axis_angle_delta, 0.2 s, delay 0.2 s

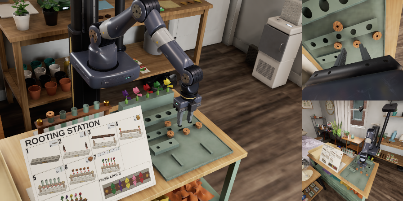R 634 105 82, 0 0 -100, -1 100 0, 42. Base. Camera 1536 -715 1019, -67 47 -58, 53 85 8

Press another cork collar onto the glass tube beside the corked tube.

position: 0.7 1.7 -2.4; rotation: 0.95 -0.30 -0.04 0.4
